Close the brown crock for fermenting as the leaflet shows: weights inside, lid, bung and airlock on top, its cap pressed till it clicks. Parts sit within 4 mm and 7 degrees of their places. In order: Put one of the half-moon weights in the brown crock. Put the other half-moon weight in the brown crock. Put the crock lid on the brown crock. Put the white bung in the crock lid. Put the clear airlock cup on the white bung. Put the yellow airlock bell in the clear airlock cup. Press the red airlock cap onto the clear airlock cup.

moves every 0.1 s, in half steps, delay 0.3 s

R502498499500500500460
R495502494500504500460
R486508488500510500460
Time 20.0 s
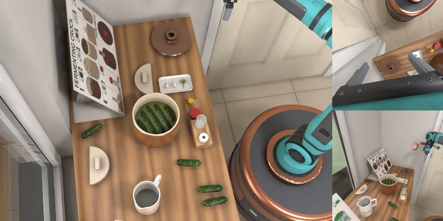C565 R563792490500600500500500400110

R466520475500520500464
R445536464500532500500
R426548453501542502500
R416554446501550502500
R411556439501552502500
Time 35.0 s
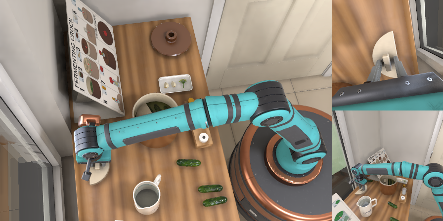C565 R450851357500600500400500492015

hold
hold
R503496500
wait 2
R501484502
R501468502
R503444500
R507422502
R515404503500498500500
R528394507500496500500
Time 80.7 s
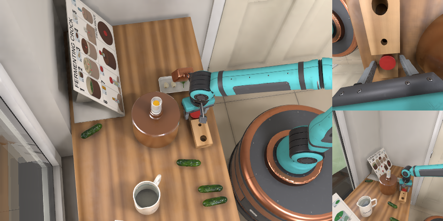C565 R540854409500600500406500466056

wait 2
R502484499
R502466499
R500436500
R499414498
R493392498
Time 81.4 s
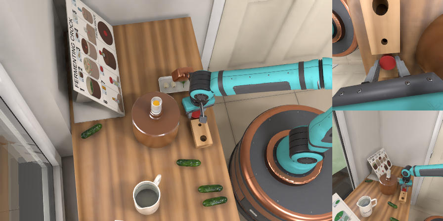C565 R540851409500600500406500466042

R488382494
R477376490
R469376486
R458378484
R450384480
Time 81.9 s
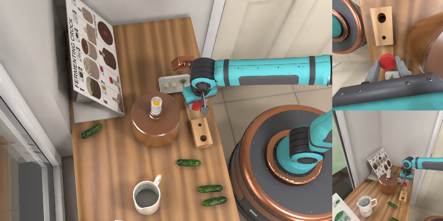C565 R538827408500600501406500466042

R439390476
R428398472
R415412467
R405428464
R402454464
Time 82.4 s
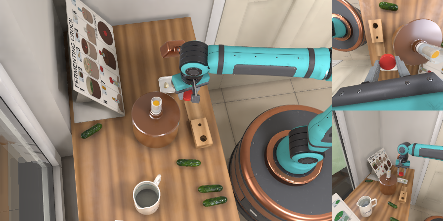C565 R525800403500600501406500466042

R408476465
R433502475
R463516485
R489516496
hold
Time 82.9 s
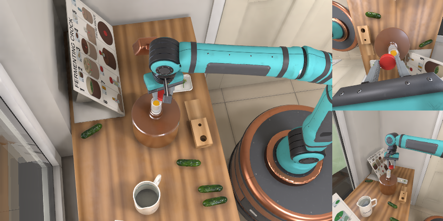C565 R503790396501600501406501466042

hold
hold
R502498499
R502498499
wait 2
R502508499
R503520498
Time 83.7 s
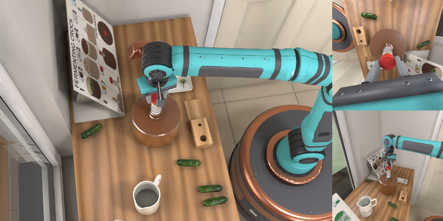C565 R502793395500600500406500466042

R503526498
R504524499
R503522500
R503520500
R502522499
R500524500
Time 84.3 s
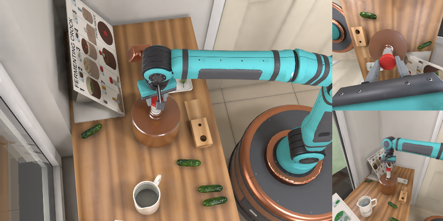C565 R502798395500600500406500466042

R501514502
R501516502
hold
R500516500
hold
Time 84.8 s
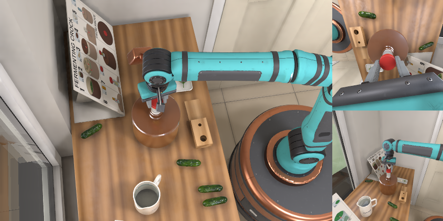C565 R502801395500600500406500466042

hold
R502504499
R502494499
R503492500
hold
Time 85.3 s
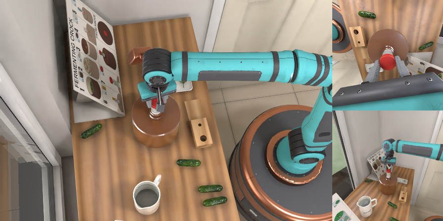C565 R502801395500600500406500466042

hold
hold
hold
R500500500
R501502502498500501520
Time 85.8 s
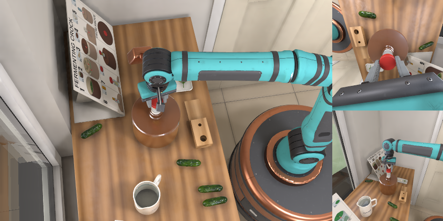C565 R502800395500600500406500466042

R501502502
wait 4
R503486500
R504470499500500500528
R510442500
R522420499
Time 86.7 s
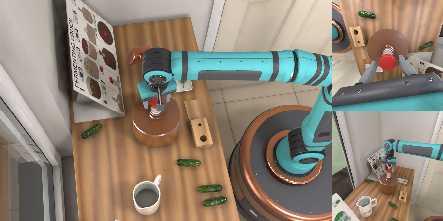C565 R502800395500600500406500466062

R548412501
R576416500
R588424501
R584434499
R563452500
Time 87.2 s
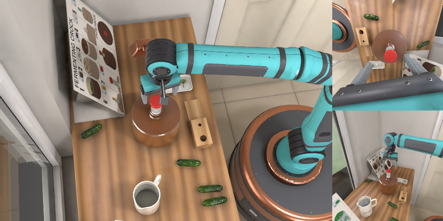C565 R508785395500600500406500466090

R542468498
R520484500
hold
hold
R503498500
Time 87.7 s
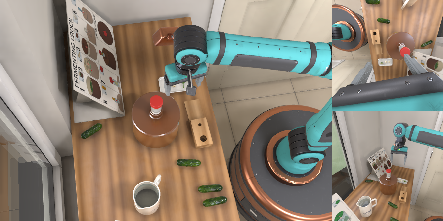C565 R523773395500600500406500466090

hold
hold
hold
hold
hold
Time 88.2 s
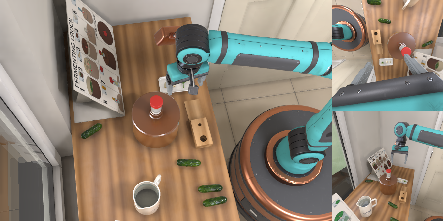C565 R523773395500600500406500466090

hold
hold
hold
hold
hold
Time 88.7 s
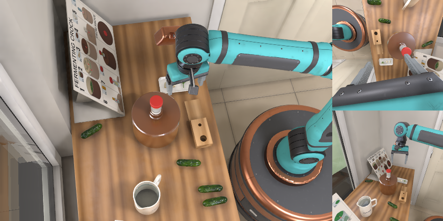C565 R523773395500600500406500466090

done
